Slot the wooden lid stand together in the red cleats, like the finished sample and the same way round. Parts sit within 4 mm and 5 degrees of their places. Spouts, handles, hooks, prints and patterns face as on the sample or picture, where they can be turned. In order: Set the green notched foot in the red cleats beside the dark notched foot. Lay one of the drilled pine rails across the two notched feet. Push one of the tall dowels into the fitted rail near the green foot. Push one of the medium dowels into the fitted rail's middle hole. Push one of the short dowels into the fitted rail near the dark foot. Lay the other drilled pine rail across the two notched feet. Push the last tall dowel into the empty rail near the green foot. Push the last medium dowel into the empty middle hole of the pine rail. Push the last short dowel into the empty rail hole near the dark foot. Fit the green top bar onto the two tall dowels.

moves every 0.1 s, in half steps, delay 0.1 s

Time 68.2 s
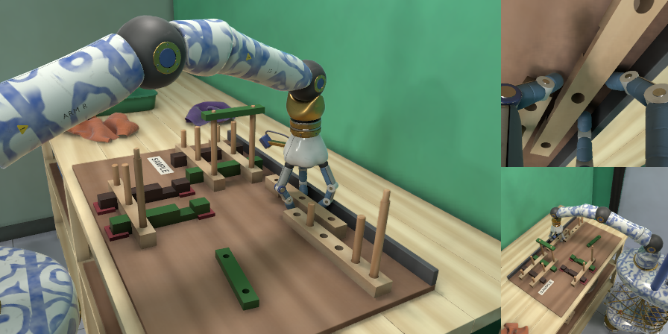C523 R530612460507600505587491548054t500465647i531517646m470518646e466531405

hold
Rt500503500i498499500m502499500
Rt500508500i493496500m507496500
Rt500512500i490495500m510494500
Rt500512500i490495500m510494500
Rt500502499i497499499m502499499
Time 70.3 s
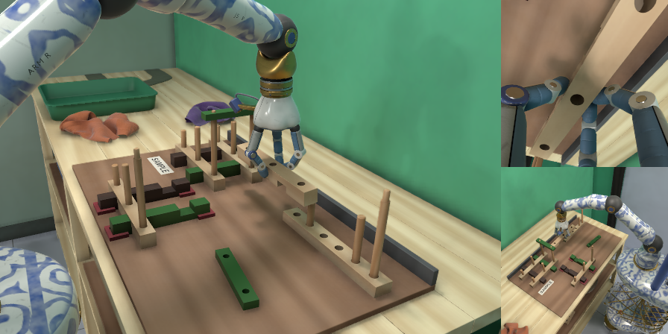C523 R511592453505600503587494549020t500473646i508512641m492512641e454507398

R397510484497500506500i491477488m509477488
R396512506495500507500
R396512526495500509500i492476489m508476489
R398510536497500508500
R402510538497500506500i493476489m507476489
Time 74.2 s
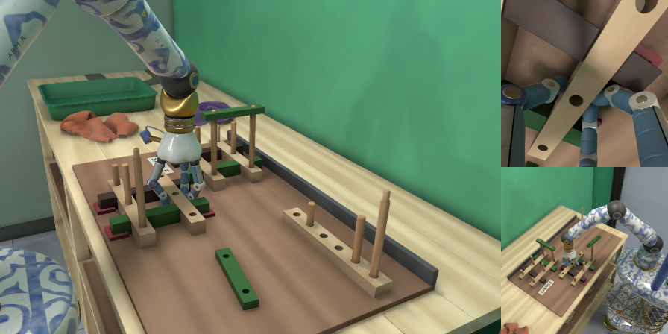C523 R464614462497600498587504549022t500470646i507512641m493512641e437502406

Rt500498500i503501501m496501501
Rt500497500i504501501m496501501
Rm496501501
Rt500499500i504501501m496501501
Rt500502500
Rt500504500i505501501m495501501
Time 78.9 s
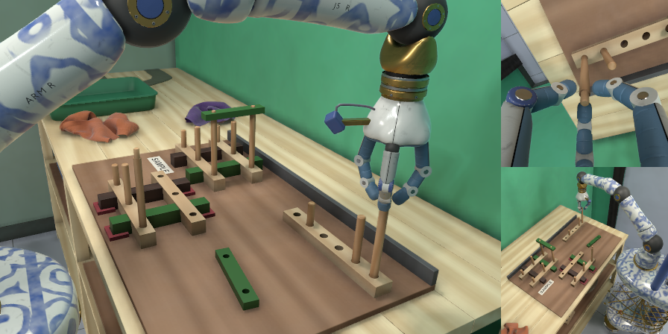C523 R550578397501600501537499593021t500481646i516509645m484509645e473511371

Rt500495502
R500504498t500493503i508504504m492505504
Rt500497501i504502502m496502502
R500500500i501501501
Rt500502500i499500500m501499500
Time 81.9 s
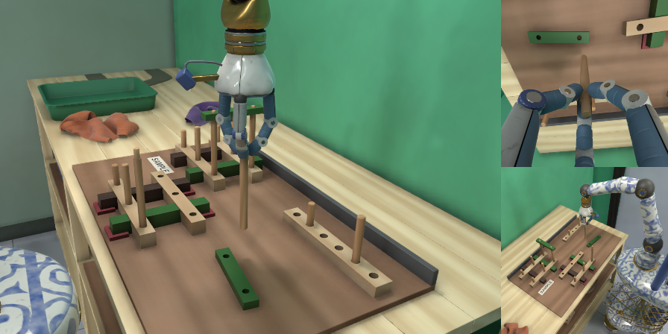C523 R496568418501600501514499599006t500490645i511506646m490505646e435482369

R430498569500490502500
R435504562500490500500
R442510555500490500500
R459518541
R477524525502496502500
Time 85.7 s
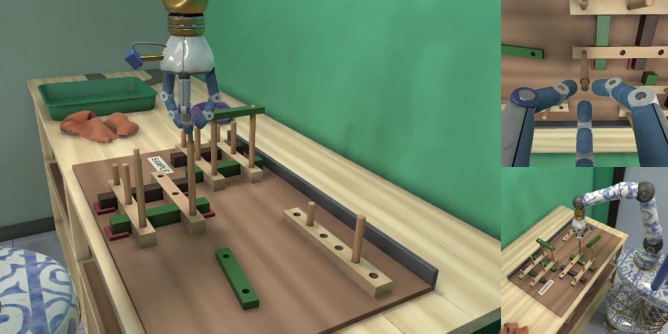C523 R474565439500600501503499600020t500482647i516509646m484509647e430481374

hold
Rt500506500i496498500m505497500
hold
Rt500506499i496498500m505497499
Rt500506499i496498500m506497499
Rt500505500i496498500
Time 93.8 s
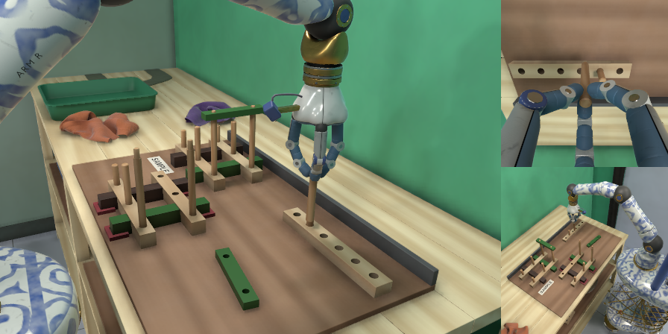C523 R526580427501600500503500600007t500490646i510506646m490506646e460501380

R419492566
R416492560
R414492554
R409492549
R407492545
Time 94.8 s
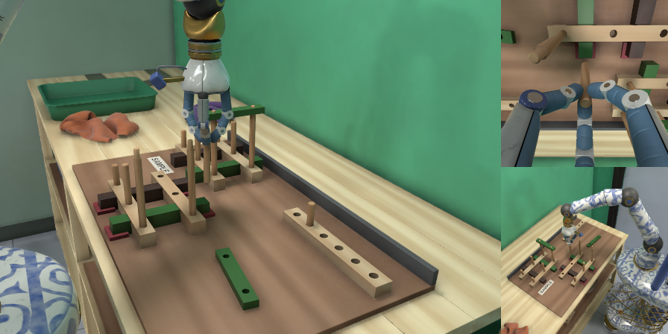C523 R477577455501600501503499600007t500490646i510506646m490506646e438490388

R434524524
R459532515
R483532506
R494520501
hold
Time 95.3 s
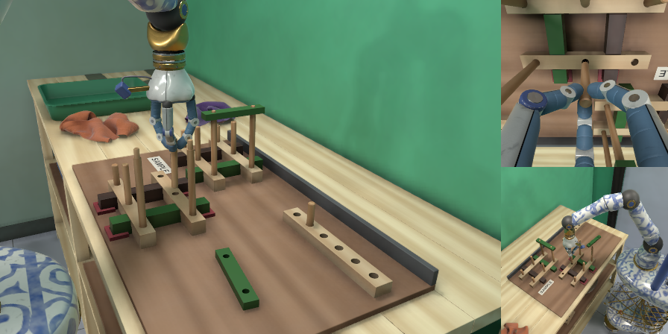C523 R463584461500600500503500600007t500490646i510506646m490506646e434490391

R500500500
hold
hold
R500504498502500498500
R500510498
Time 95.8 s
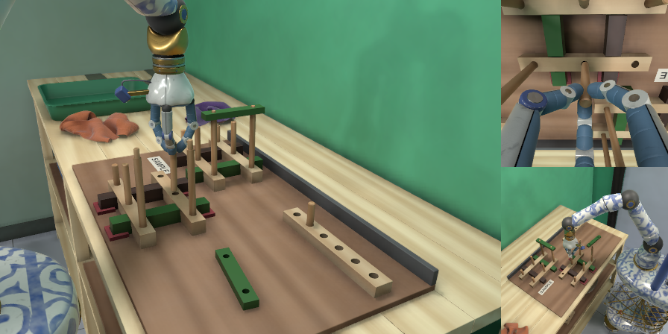C523 R462585461500600501503499600007t500490646i510506646m490506646e434490391

R500512498502500498500
R500512500
R500512500
R500514500
R500512500
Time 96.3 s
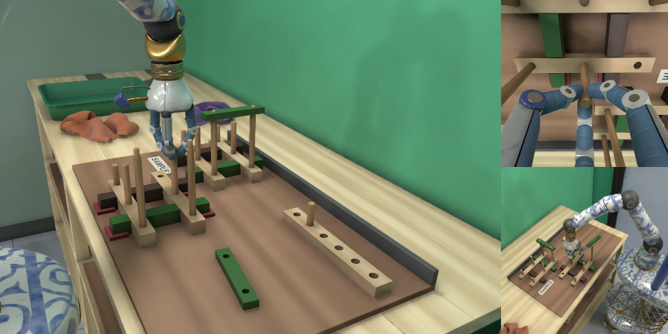C523 R462588460502600502503498600006t500490646i510506646m490506646e434490391

Ri473486479m527483477
hold
Rm528483477
Rt500516491i479489486m522487484
Rt500506497i492496496m508495496
R500504500t500499500i501500500m499500500
Rt500499500i501500500m499500500
Rt500498500i501501500m499501500
Rt500498500i501501500m499501500
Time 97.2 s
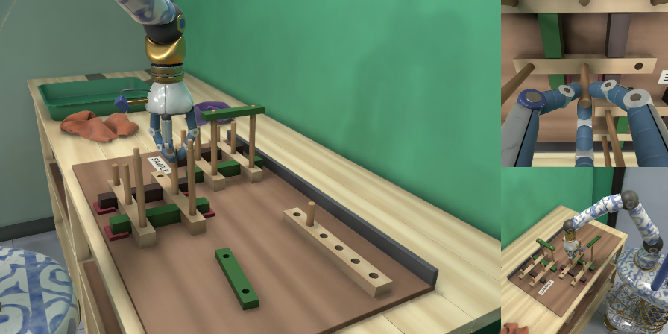C523 R462589460502600502503498600010t500488646i512507646m488507647e434490392

Rt500496500i503502500m497502500
Rm497502499
Rm498501500
Rt500498500
R500496500
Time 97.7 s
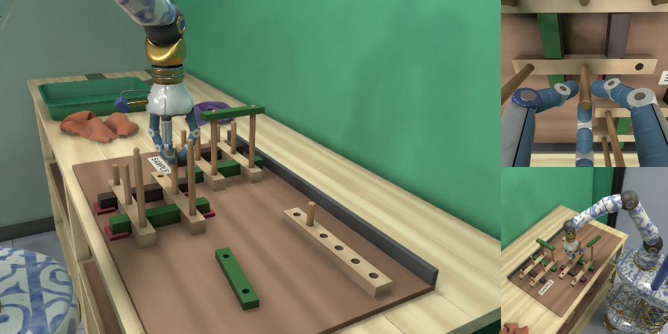C523 R462589460502600502503498600018t500484646i515509646m485509646e434490392

R500482500t500498500
R500468500498500502500
R500466502
R500472502498500502500
R500484500
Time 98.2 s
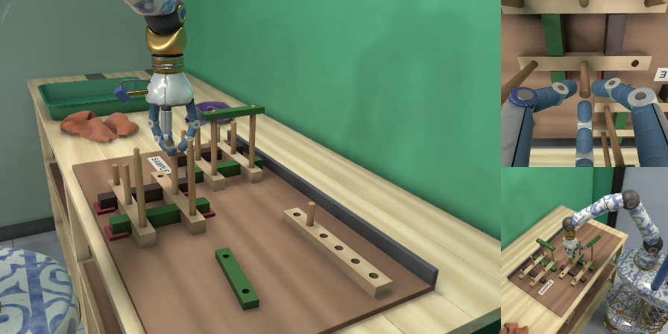C523 R462584461501600501503499600020t500482646i515509646m485509647e434489391

hold
hold
Rt500502500i499499500m502499500
Rt500504500i497498500m504497500
Ri497498501
Rt500504501i497498501m504497500
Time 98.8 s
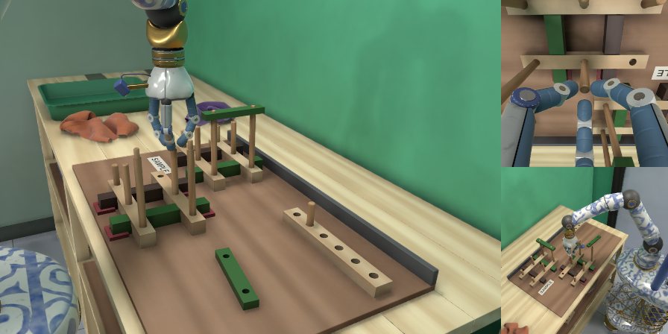C523 R462582461500600501503499600015t500484646i514508646m487508647e434489390

Rt500504500i496498500m505498500
Rt500505500i495497500m505498500
Rt500505500i495497500m505497500
Rt500505500i495497500m505497500
Rt500505500i495497500
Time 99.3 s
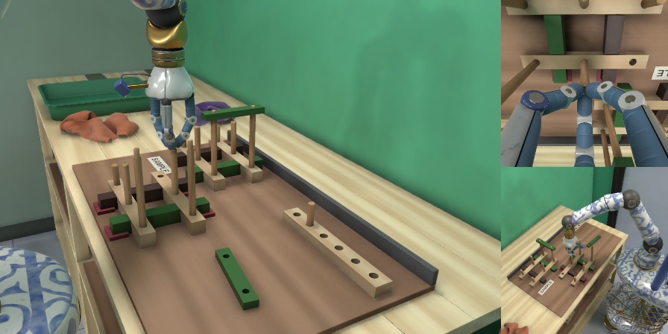C523 R462582461500600501503499600002t500491647i508505647m493504647e434489390

R500498500t500501500i497499499m502498499
R500500500t500505497i493496496m507496496
R500504500t500505497
R500510500
R500516500t500505498
R500522500
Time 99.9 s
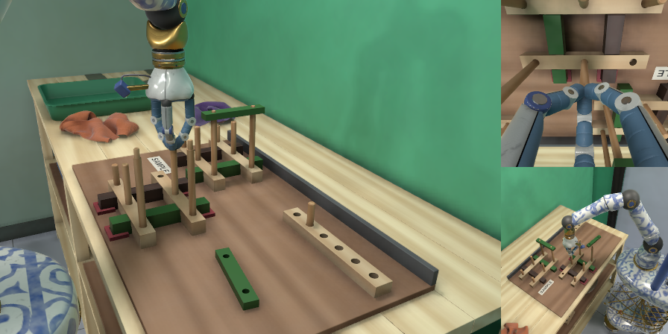C523 R462583461500600501503499600000t500492647i507503647m494503647e434489391

R500530500t500508496i490495494m511494494
R502532500t500509496i489494494
R500530500i487493493m513493493
R500530498t500510495i486493492m514492492
R500532500t500511495i485492491m515491491
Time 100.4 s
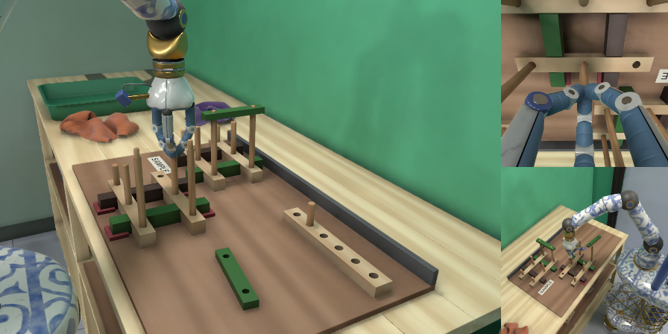C523 R462587461501600501503499600000t500493646i507504647m494504647e435490392

R500530500498500502500t500511494i484491490m516491490
R500518500t500512494i483490489m517490489
R500508498t500513493i482490488m518489488
R500506498t500514492i481489487m519489487
Rt500515492i480489486m520488486
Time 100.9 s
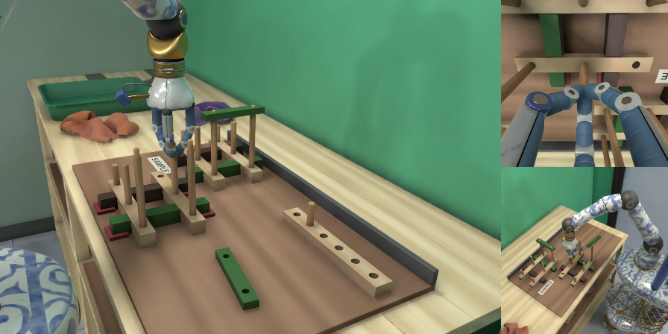C523 R462586461500600501503499600000t500493646i507504647m494504647e435490392

Rt500515491i479488485m521488485
Rt500516490m522487484
R500504500i478488484
R500498500t500509494i485492489m514491489
R502490500t500496498i500500496m500500496
R510478499t500487500i510506499m489506499
R524472499t500487501i512507501m488507501
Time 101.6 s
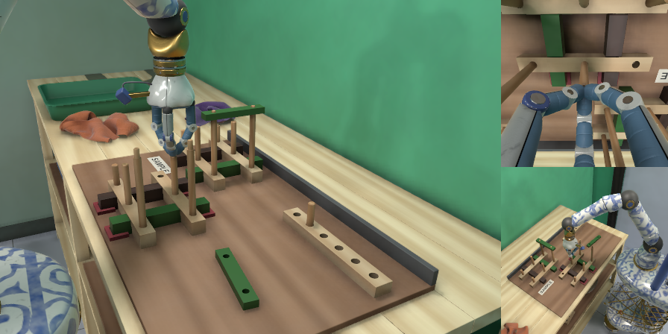C523 R463585461500600501503499600000t500491645i507503645m494503645e435490391

R552480498i510506502
R578490497
R594500495
R596508495m499501500
R597512488
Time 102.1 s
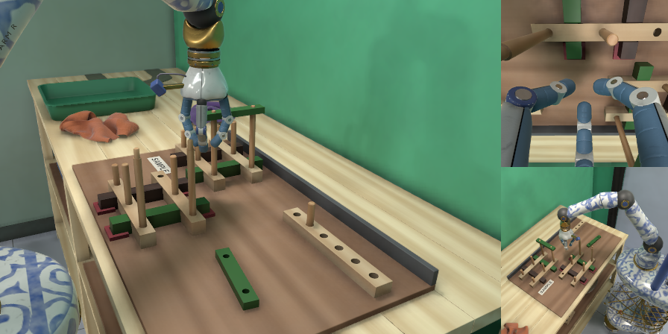C523 R481582460500600500503500600024t500480647i518510647m483510647e441494392

R596512481
R595512471
R594512463
R585512454
R580512446
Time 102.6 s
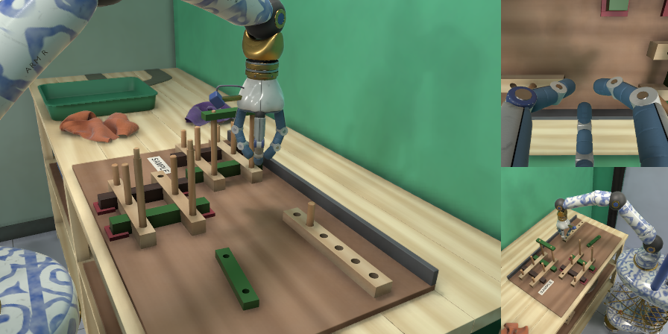C523 R507585452500600500503500600025t500479647i518510647m482510647e454503393

R578514442
R576518441
R564522448
R549526458
R531532474
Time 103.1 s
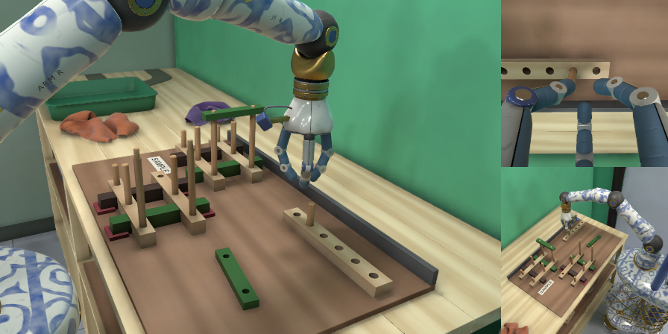C523 R527590438500600501503499600025t500479647i518510647m482510647e464510388

R515532488
R504520498
hold
hold
hold
hold
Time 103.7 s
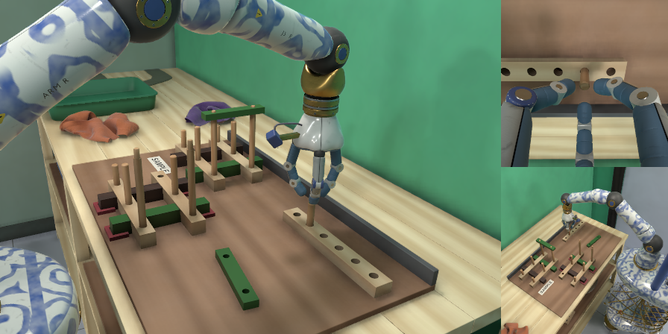C523 R530595435500600500503500600025t500479647i518510647m482510647e467513387

R500516500
R500534500
R500538500
R500530500
R500518498
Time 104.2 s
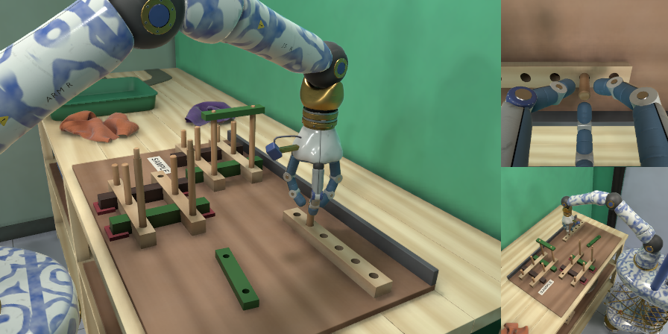C523 R530602435500600500503500600025t500479647i518510647m482510647e468514387

hold
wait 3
Rt500503500i497499500m503498500
Rt500505500i496498500m505497500
Rt500505500i496498500
Rt500505500i495497500m505497500
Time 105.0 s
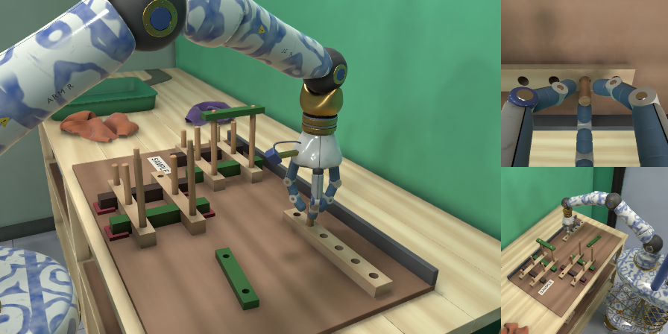C523 R530603435500600500503500600021t500482647i516509647m484509647e469515388

Rt500505500i495497500m505497500
Rt500505500i495497500m505497500
Rt500505498i494496497m507496497
Rt500515491i481489486m520489486
R500498500t500523484i471483475m529483475
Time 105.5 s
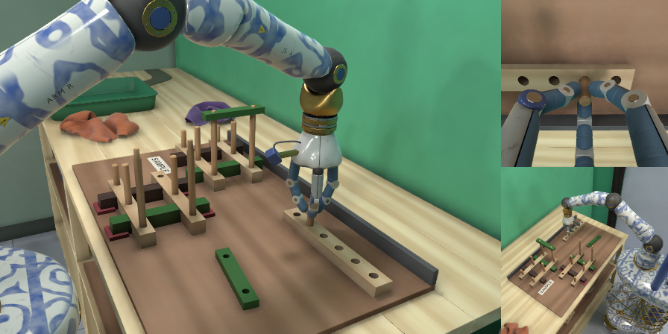C523 R530603435500600501503499600010t500487647i512507648m489506648e469515388

R500482500t500520487i475486480m526485479
R498462500i474485480m526485479
R489450505t500522486i471484477m529484476
R477450513t500524485i470483475m530483474
R453454528t500524484m530483473
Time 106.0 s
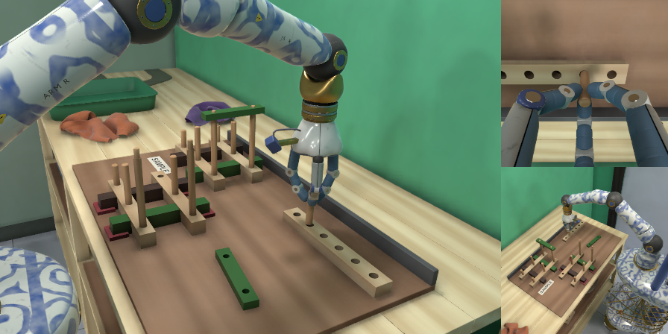C523 R529596436500600501503499600007t500489645i510506646m490505646e467512387

R429458543
R417462550m530483474
R413468551
R411472551i469483474m531483473
R410472553
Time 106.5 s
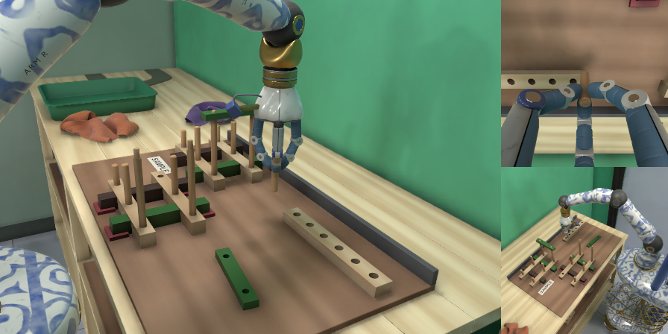C523 R510585447501600501503499600006t500489645i510506646m491505646e456502389

R412472553
R413472551
R414472553
R413472551
R411472551
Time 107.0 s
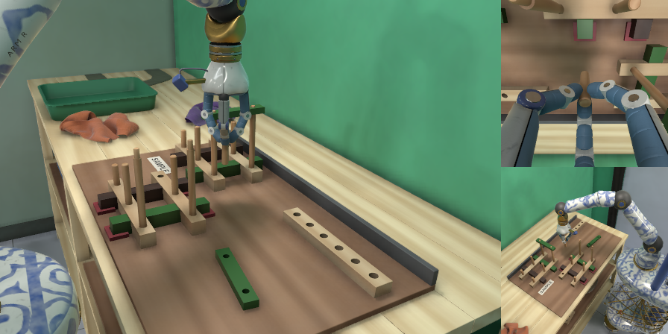C523 R486578461500600501503499600006t500489645i510506646m491505646e444496393

R412472553
R414474553
R415480550
R423496545
R438518538
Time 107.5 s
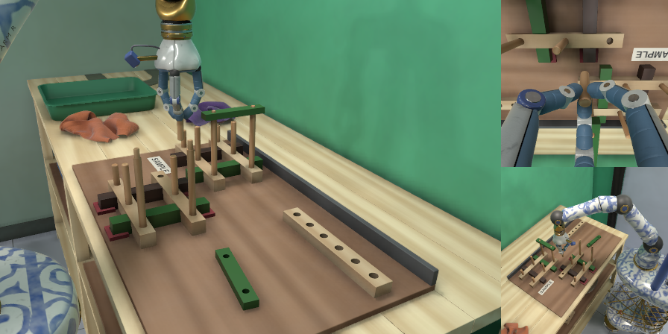C523 R462571475500600501503499600006t500489645i510506646m491505646e435495399

R455546527
R470568518
R485576508
R494574501
R500560498
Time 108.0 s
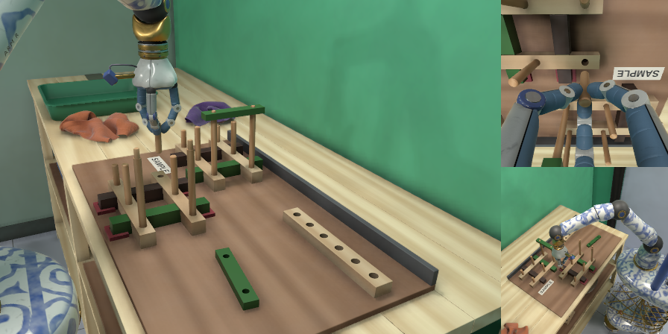C523 R451584482500600500503500600006t500489645i510506646m491505646e432499406

R502544500
R500524500
hold
hold
hold
